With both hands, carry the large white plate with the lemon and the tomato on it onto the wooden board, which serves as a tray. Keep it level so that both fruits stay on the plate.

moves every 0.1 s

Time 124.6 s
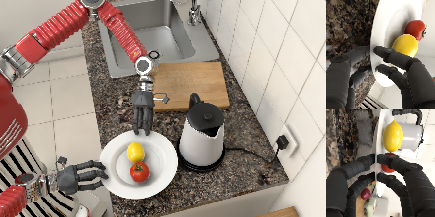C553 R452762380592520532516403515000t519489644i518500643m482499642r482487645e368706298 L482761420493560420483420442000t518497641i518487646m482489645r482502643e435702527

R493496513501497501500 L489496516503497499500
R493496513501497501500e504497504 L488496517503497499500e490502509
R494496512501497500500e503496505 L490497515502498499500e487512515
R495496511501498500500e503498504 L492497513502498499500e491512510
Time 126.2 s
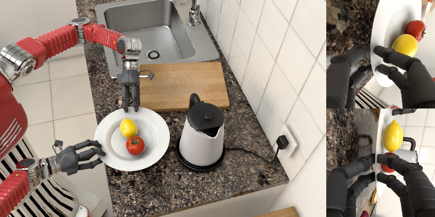C553 R448760401585522548517403515000t519489644i518500643m482499643r482487645e375706306 L471759445504562421496422438000t518497642i518487646m482489645r482502643e410750543

R506496533500493499500e518496521 L493497539502494498500
R509495537499492499500e518499523 L495497543502493498500
R513496539499491500500e517502523 L498497545501492498500
R517496540500491500500e518504527 L501497546501492498500
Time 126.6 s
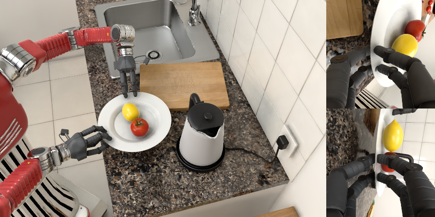C553 R452759417579523557515403517000t519489644i518500642m482498643r482487645e383706316 L470759464514562422503421438000t518497642i518487646m482489645r482502643e398761543

R521496541500491499500e518508528 L505498546502492498500
R524497540499491499500e517509529 L508498544502492498500
R527498536500491499500e515512527 L511498540502492499500
R529497534500491499500 L514498538502493499500
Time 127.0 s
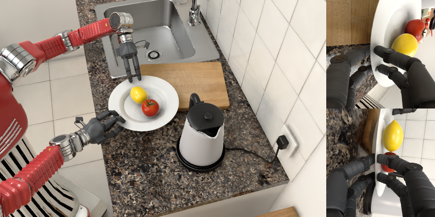C553 R463759435570522568513403519000t519489644i518500642m482499643r482487645e390710328 L474759483524562425512421439000t518497642i518487646m482489645r482503643e391765543

R528498530499492499500 L515499532502493498500
R528498526500493499500t499520489i500472479m500475483r500536477 L515499528502494498500
R527499523500494499500 L515500524502495498500
R527500520500494499500 L516500521502495498500
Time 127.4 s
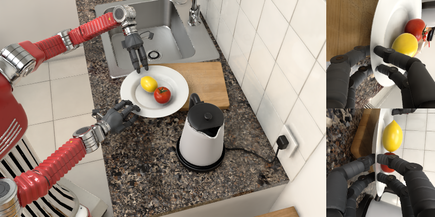C553 R476760447562523575511403520000t518489644i518500642m482498643r482487645e395720339 L481760496532562428518422441000t518497641i518487646m482489645r482503643e392764543

R524501517500495499500 L516501517502495498500
R521502513500496499500 L514501513502496498500
R515501509 L510501509502498498500
R511501506500498499500 L507502506502499498500
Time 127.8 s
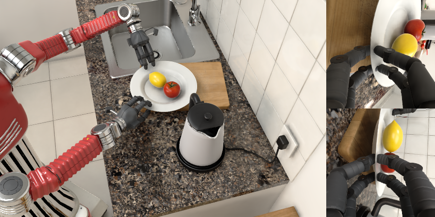C553 R485762453557523579510403521000t518489644i518500642m482498643r482487645e397731348 L488762503537561430522421442000t518497642i518487646m482489645r482503643e393763543

R508501504 L505502504502499498500
R506502503500499499500 L504502503502499499500
R505502502 L503503502
R504504502500499499500 L502504502502500498500
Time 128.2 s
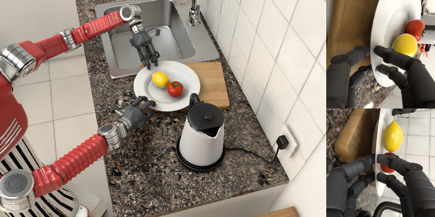C553 R489764455555523580509403521000t518489644i518500642m482498643r482487645e397736353 L490764504538562431523421443000t518497642i518487646m482489645r482503643e394763543

R503505501 L502505501
R501506501 L501507501502500499500
R500505501 L499506501
R499503501 L498504500
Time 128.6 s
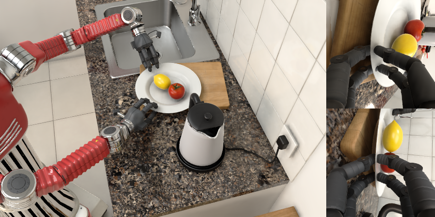C553 R490768455555522581509403521000t518489644i518500642m482498643r482487645e396740355 L491767505539561431524421443000t518497642i518487646m482489645r482503643e393764543

L499500500
L499500500i500538471m500535473r500470480
hold
R499498500
